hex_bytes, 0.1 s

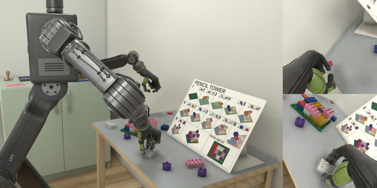R 34 527 1092, 0 100 0, 54 0 84, 28, tips 15 25 125, 24 68 125, 6 68 126, -10 40 66, -21 39 59. L 65 405 1552, 1 100 0, -99 1 -14, 2, tips 18 -35 107, 18 -60 108, 6 -43 74, -10 -40 66, -22 -39 60. Base. Camera 549, 1 26 97, 100 -3 0

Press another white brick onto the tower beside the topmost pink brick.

7FF7FE79C800800800E3780E8857B08007BC7E08007C67E4800800800800800800800800800800800800FC5800800800800800800800800800800800800800800800800800800
